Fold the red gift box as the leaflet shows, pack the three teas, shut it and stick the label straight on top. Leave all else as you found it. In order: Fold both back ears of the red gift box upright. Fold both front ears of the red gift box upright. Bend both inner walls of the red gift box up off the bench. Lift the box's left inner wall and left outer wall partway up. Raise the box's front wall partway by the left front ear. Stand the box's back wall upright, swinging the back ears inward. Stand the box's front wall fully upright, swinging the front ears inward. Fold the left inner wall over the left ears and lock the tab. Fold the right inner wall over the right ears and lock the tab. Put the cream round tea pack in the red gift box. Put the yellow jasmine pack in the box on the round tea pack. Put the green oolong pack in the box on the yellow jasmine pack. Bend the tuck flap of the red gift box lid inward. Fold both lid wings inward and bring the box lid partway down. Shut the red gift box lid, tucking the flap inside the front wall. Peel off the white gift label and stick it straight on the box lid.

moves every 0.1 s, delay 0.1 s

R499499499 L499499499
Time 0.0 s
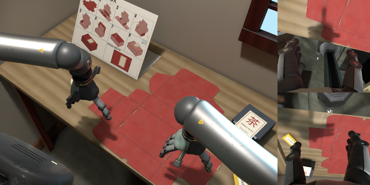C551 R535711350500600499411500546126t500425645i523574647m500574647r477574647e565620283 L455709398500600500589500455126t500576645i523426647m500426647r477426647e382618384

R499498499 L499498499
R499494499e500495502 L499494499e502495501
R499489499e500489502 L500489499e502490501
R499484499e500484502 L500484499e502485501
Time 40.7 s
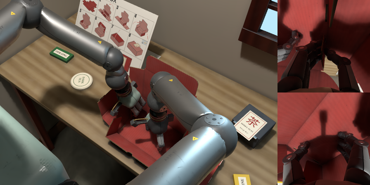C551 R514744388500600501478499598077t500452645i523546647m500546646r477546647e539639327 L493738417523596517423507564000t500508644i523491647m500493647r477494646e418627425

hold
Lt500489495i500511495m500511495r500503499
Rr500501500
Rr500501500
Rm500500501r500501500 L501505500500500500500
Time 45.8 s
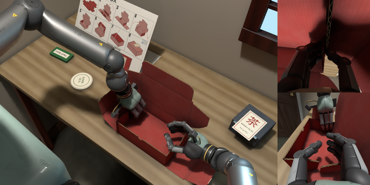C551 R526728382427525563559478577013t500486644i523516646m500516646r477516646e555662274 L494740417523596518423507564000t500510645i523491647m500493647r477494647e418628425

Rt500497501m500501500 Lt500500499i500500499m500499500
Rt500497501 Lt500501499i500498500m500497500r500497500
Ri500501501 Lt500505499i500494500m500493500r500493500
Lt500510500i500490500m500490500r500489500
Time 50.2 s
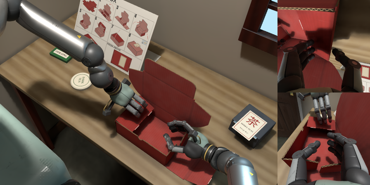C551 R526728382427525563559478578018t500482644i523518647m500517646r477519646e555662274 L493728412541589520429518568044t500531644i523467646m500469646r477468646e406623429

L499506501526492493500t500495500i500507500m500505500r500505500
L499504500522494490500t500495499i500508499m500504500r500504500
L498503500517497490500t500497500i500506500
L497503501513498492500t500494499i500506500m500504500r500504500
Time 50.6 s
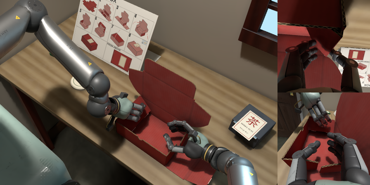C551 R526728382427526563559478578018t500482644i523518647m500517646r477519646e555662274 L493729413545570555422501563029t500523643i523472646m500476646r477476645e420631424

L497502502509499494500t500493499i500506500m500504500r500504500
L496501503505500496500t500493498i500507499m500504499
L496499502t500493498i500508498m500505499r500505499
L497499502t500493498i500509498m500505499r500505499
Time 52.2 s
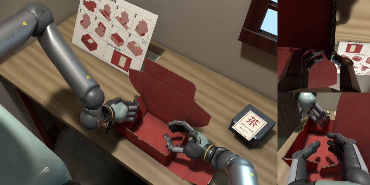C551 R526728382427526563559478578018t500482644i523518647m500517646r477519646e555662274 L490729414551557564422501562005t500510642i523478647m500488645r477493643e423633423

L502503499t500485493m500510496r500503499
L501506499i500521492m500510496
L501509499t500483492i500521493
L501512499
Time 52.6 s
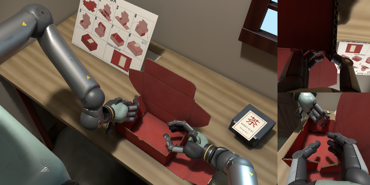C551 R526728382427526563559478578018t500482644i523518647m500517646r477519646e555662274 L491729414551557564421501562004t500511642i523480647m500489645r477496642e423633423

L500514500t500482491i500518495r500501500
L500516500
L500518499
L500519499
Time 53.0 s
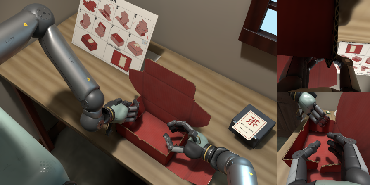C551 R526728382427525563559478578018t500482644i523518647m500517646r477519646e555662275 L491730414552556565421501562004t500511642i523483646m500489644r477497642e425633422

R498508497 L500520499
L500520499
L499520499
hold
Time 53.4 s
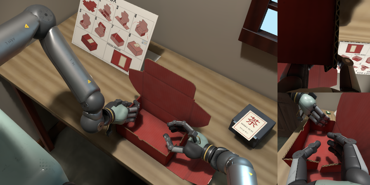C551 R526728382427525563559478578017t500483644i523518647m500517646r477520646e555662275 L491731414552554566422500562003t500511643i523490645m500490644r477495641e426633421

hold
hold
hold
hold
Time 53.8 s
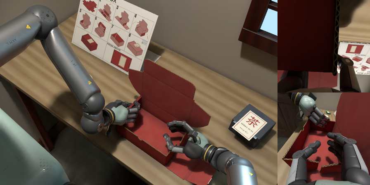C551 R526728382427525563559478578017t500483644i523518647m500517646r477519646e555662275 L491732414552554566422500562004t500512643i523490645m500490644r477494641e427633421

hold
L500512498t500483492i500506497m500507498r500502501e504503497
L501510498t500487494i500504498m500504499r500500502e501504498
L501512498t500490496i500502499m500503500r500498503e504503497
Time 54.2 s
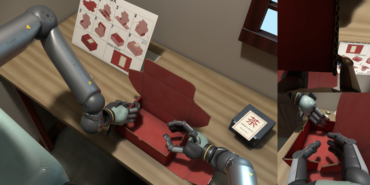C551 R526728382427525563559478578017t500483644i523518647m500517646r477519646e555662275 L491732414552555566422500562004t500512643i523490645m500490644r477494641e427633421

L501516498t500492497i500501499m500502500r500497503
L501519498t500494498i500500499m500501500r500496504
L500522498t500494498i500499500r500495504
L499525498t500494498m500499500r500494505
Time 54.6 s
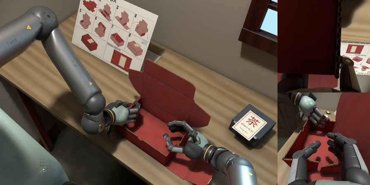C551 R526728382427525563559478578017t500482644i523518647m500517646r477519646e555662275 L492732414552554566422500562006t500514643i523490645m500490645r477495640e428634420

L498526498t500494498
L497519498
L496513498t500493498i500499500r500491507
L497512498
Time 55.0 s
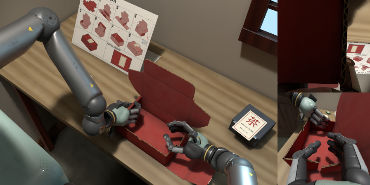C551 R526728382426525563559478578017t500483644i523518647m500517646r477519646e555662275 L492733414553553567422500562009t500516644i523489645m500489645r477497639e429634420

L497512498t500494498
Li500499501
hold
R499506497r500499500 Lr500494504
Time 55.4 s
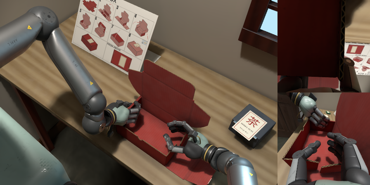C551 R526728382427525563559478578017t500482644i523518647m500517646r477519646e555662275 L492732414552555566422500562009t500516644i523488645m500489645r477497639e428634420

R499499496t500498500m500501500 L497511498t500497499i500498500m500497501r500492505
R501489495e504493491 L496509499t500502500i500494501m500493502r500488506
R506477491502499499500t500497500i500501499m500502500r500500501 L495505499t500506501i500492501m500490502r500486506
R514470486505498494500i500501499m500501500r500501500 L494501500t500507501m500492501r500485507
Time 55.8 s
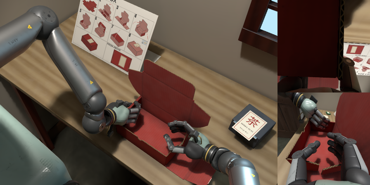C551 R527725381426525563559479578020t500481644i523518647m500518646r477518646e556661272 L492732414552555565422500562014t500517644i523485646m500485646r477495639e427634421

R522475477508496485500i500501500 L494497500r500483507
R528484470511494478500 L496492500498501501500t500503500i500498500r500481507
R529490468512494477500 L498485500494504499500r500490504
R527493470512494479500 L496481499490508499500r500498501e504438502
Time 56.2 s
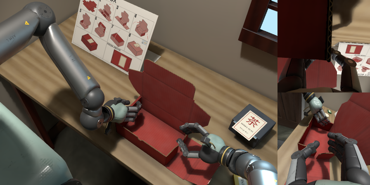C551 R538716370430535562546455577022t500479644i523519647m500519646r477519646e561649262 L490730415552558563423501563026t500522645i523479647m500479647r477478647e424632422

R525495473511494481500 L495480500486510500500r500503500e471449512
R521497476509495482500 L496481499480512500500e439470520
R518498480508495483500 L497482500477514499500e431484517
R519504480509493481500 L502484495475512502500t500496500i500504500m500504500r500504499e444492510
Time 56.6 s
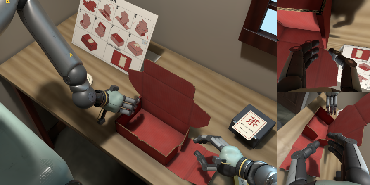C551 R549714359436544563524433571022t500479644i523519647m500519646r477519646e563640252 L489722414560570538433518572026t500523645i523479647m500479647r477478647e413612427

R522513480511488479500 L509489487472507508500t500495500i500505500m500505500r500506500e467502505
R524521481512485477500 L515495481469501516500t500495500i500505500m500505500r500506500e495511502
R522526484512484476500 L520503478469495522500t500495500i500505500m500506500r500505500e529510497
R520529484512483475500 L522514476474494521500t500495500i500505500m500505500r500506500
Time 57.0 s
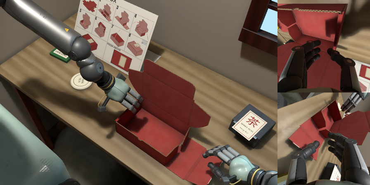C551 R558720351441553560488420559022t500479644i523519647m500519646r477519646e563636251 L494719408549587500433538564017t500518645i523484647m500484647r477484647e398611430

R518528485511483475500 L522529477484496513500t500495500i500505500m500506500r500506500
R511524490510486479500 L518541481493498506500t500495500i500505500m500506500r500506500
R501521497507491486500 L514548485498499502500t500495500i500505500m500506500r500506500
R492518505504495492500 L510545490t500495500i500506500m500506500r500506500e525531489
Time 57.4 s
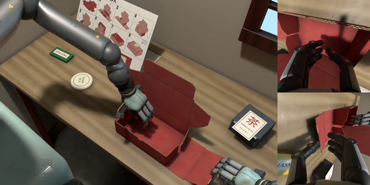C551 R565733345446562557451422538022t500479644i523519647m500519646r477519646e564636255 L503733398534593484423537552005t500513645i523489647m500490647r477490647e416620426

R485515510 L505533495t500495500i500506500m500505500r500505500
R485512511500500499500 L501521499t500495500
R487508509 L499513500t500498499i500502499m500503499r500503499
R492505506 L499512499t500493497i500506497m500509496r500506497
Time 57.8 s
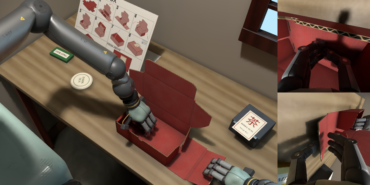C551 R560739349447563557446424535022t500479644i523519647m500519646r477519646e563640258 L505745396534593484423537552000t500505643i523495647m500492648r477495647e423629423

L500511498t500486493i500510495m500515493r500510495
R501501501 Lt500481490i500513494m500518492r500512494
L497510500
Lt500484490
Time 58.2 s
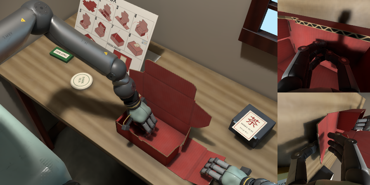C551 R559740350448563557446424535022t500479644i523519647m500519646r477519646e563641259 L506746395535592483423538551000t500501641i523500643m500491648r477506642e423631423

Lr500501500
R498499501
R498499502 Li500508498
hold
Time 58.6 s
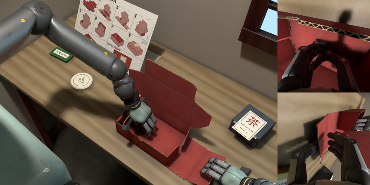C551 R559740350448563557446424535022t500479644i523519647m500519646r477519646e563641259 L507746395535592483423539551000t500500641i523500643m500490648r477508641e423631423

hold
Lt500488492i500506498m500518492r500499500
Lt500494496i500503500m500514494r500496502
Rt500501500i500498500m500499500r500499500 Lt500500499i500500501m500510496r500493503
Rt500504500i500495500m500496500r500496500 Lt500506502i500497503m500506498r500491504
Lt500506501
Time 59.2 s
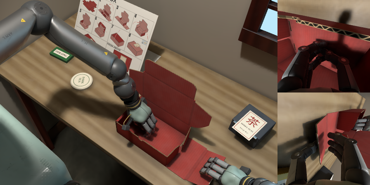C551 R559740351448563557446424535022t500479644i523519647m500519646r477519646e563641259 L506746395535592483423539551000t500501641i523500643m500490648r477505643e423631423

Rt500504500i500495500m500496500r500496500 Lt500497498i500502501m500511496r500499500
Rt500504500i500495500m500495500r500496500 Lt500488493i500506499m500516493r500507497
Rt500504500i500495500r500496500 Lt500484490i500508497m500519491r500510495
Rt500504500i500495500m500495500r500496500 Li500508498
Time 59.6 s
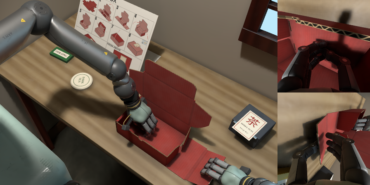C551 R559740351448563557446424535014t500483644i523513647m500514646r477515646e563641259 L506746395535592483423539551000t500502641i523500643m500490648r477501644e423631423

Rt500504500i500495500m500495500r500495500 Lt500487492r500504498
Rt500504500i500495500m500495500r500495500 Lt500488493r500501500
Rt500504500i500495500m500495500r500495500 Lt500487493m500519492
Rt500499500i500499499m500495500r500495500
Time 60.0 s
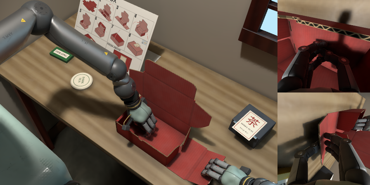C551 R559740351448563557446424535004t500487645i523508647m500509647r477510647e563641259 L507746395535592483423539551000t500498639i523500643m500490648r477509641e423631423

Rt500501500i500498499m500500499r500500499
Rt500510496i500493497m500497498r500497498 Lt500494496i500505499m500516493r500497501
Rt500520490i500489495m500493496r500493496 Lt500500499i500502501m500513495r500494503
R498496501499500499500t500525486i500486493m500488494r500489495 Lt500506502i500499502m500509497r500491504
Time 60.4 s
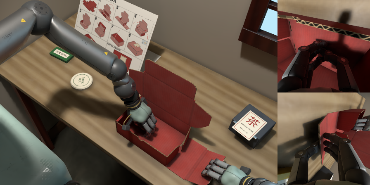C551 R559740351448563557446424535000t500488645i523507647m500506646r477506645e563641259 L507746395535592482423539551000t500498640i523500643m500489649r477507641e423631423

R493480505497500496500t500522487i500485493r500491496e504484497 Lt500508503i500497503m500506498r500491504
R488464509493501491500t500521488m500488494e505469492 Lr500494503
R481457515486502483500e506465499 Lt500505502
R475458519479502476500t500520489r500490496e506463519 Lt500496498i500501501m500511496r500503499
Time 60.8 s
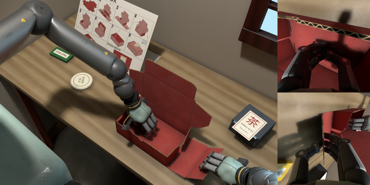C551 R555730353455572552440432542000t500491643i523506646m500505646r477505645e565634257 L506746396535592483423539551000t500503641i523499643m500489649r477499645e423631423

R469462523476502472500m500488494r500490495 Lt500488493i500506499m500516493r500508496
R467468525477502472500 Lt500483490i500508497m500519491r500510494
R466474527482502478500 Lt500485492i500508498
R464480528486501483500 Lt500488493r500504498
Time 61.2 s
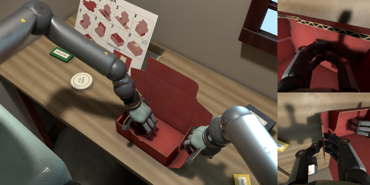C551 R543716363490596525423477559000t500491643i523506646m500506646r477505645e566619274 L507746395535592482423539551000t500498639i523500643m500490648r477506641e423631423

R462486529488501486500i500488494r500488494e475482581 L494509502502500501500r500501500
R464493528490501488500t500515493i500491496m500491496r500491496e470488574 Lt500489494m500520492
R481496514t500505498i500497499m500497499r500497499e484495535 Lm500520491
R500496498501500501500t500499500i500501500m500501500r500500499e503498494 Lt500492495i500506499m500518493r500499501
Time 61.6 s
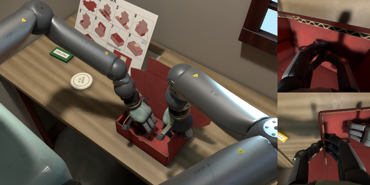C551 R529712374510599510421502562000t500490644i523505646m500506646r477506646e557612307 L506746395534592482423539551000t500497639i523500643m500490649r477508641e423631423

R519498484506500507500r500500499 Lt500497498i500503500m500514494r500496502
R529502476508499510500t500500499i500501499r500500499 Lt500504501i500500501m500511496r500493504
R532509473509499512500t500500499i500501500m500501500r500501500 Lt500509504i500497503m500507498r500491505
R531513475510499513500t500498499i500504500m500503500r500503500 Lt500509503m500506498
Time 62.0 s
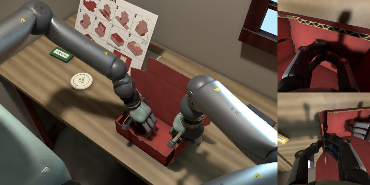C551 R538713367499598518421488561002t500488644i523507646m500507646r477507645e562614294 L506746396534592482423538551000t500500640i523500643m500489649r477504643e423631423

R525515480510499513500t500493500i500509500m500509500r500508500
R519511485510499513500t500496500i500505500m500504500r500504500
R514492489507499508500t500495501i500506500m500506500r500505501 Lt500496498i500502501m500511496r500501499
R510475491t500493501i500507500m500507500r500507501e500489481 Lt500487493i500506498m500516493r500506496e503505498
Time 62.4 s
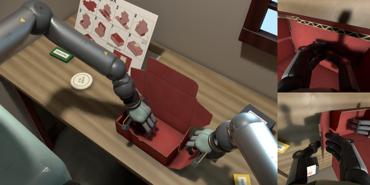C551 R548717359481593532425465557012t500483644i523513646m500513646r477512645e566621269 L506746396534592483423538551000t500504641i523499643m500490649r477501645e423631423

R504478496m500507501r500507501 Lt500483490i500508497m500518491r500508495
Rt500496501
Lt500487493i500507498r500503499
Rm500501500 Lm500518492
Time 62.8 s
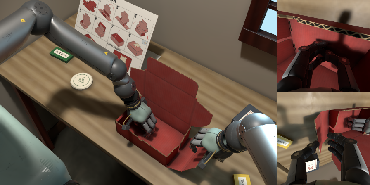C551 R550710357480592533425464556024t500478645i523519646m500519647r477519647e566618264 L506746395535592482423539551000t500498639i523501643m500491648r477508640e423631423

Lt500488494m500519492
Rt500501500
R499500500 Lt500491495i500506499m500518493r500499501
R500500500 Lt500497498i500503500m500514494r500496502
Lt500503501i500500502m500510496r500493503
Lt500509503i500497503m500507498r500491504
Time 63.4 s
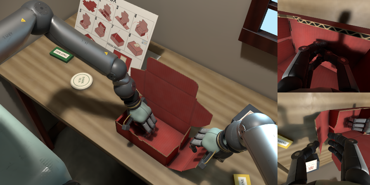C551 R550711357480592533425464556024t500478645i523520646m500520647r477519647e566618264 L506746395534592482423539551000t500498639i523500643m500489649r477507642e423631423

Lt500509503i500496503m500506498r500492504
hold
R504498497503499503500t500497500i500504500m500503500r500504500
R514494492509497509500t500493500i500507500m500507500r500507500 Lt500496498i500501501m500511496r500503499
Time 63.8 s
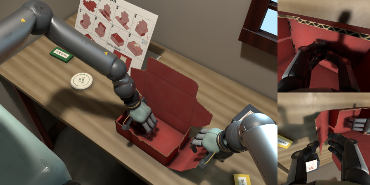C551 R550711357480592533425464556024t500479645i523520646m500520647r477519647e566618264 L506746396534592482423539551000t500504641i523500643m500489649r477499645e423631423

R524496488516495517500t500490500i500510500m500510500r500510500 Lt500487493i500506499m500516493r500508496
R531505487523493523500t500488500i500511500m500512500r500511500 Lt500483490i500508497m500519491r500510494
R528518491526492525500t500489500i500511500m500511500r500511500 Lt500485492r500508496
R518531498525492523500i500507500m500507500 Li500507498
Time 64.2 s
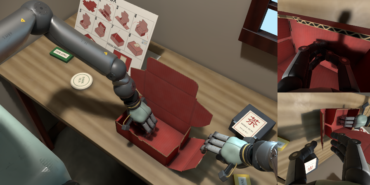C551 R559710353457575550434436540041t500470645i523529646m500529647r477529647e565623252 L506746395535592483423539551000t500499639i523501643m500491648r477505642e423631423

R508539504523493521500r500504500 Lr500501500
R500537508519495518500 Lt500488494m500519491
R494532509516496515500
R494518507510497509500 Lt500491495i500506499m500518493r500499501
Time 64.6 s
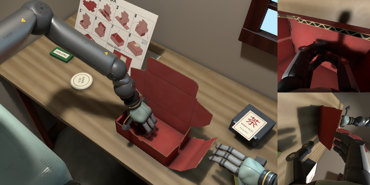C551 R564724354433538563457410507054t500463645i523535646m500535647r477535647e563644263 L506746395534592482423539551000t500497639i523501642m500490648r477508641e423631423

R496506502 Lt500497497i500503500m500515494r500496502
Lt500503501i500500502m500511496r500493504
Lt500509503i500497503m500508497r500490504
R498500502 Lt500510503i500496503m500506498r500492504
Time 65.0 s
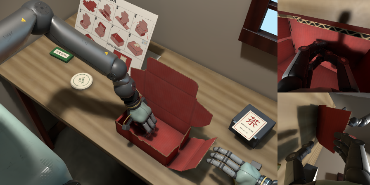C551 R563729356428526564464407498055t500463645i523535646m500535647r477535647e560653269 L506746395534592482423538551000t500498639i523500643m500489649r477506642e423631423

R490503507 Lr500494503
R479505512499501500500 Lt500505502i500497503m500506498
R473504518 Lt500496499i500501502m500511496r500502500
R472501521 Lt500488494i500505499m500516493r500506497
